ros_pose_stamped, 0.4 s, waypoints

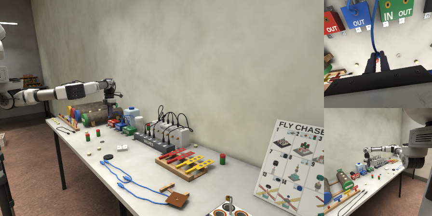R 784 -20 145, -7 -1 -100, 4 -100 0, 13. Base. Camera 194 -1397 504, 59 77 -22, 79 -62 -4
pose: {position: {x: 0.7839, y: -0.0198, z: 0.1450}, orientation: {x: 0.999, y: 0.019, z: -0.034, w: 0.002}}
gripper: {position: 0.0126}
base: {forward: 0.0000, left: 0.0000, turn_left: 0.000}

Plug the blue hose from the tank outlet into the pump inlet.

pose: {position: {x: 0.8228, y: 0.0898, z: 0.1580}, orientation: {x: 0.980, y: 0.008, z: 0.199, w: -0.002}}
gripper: {position: 0.0000}
base: {forward: -0.0001, left: -0.0001, turn_left: 0.000}
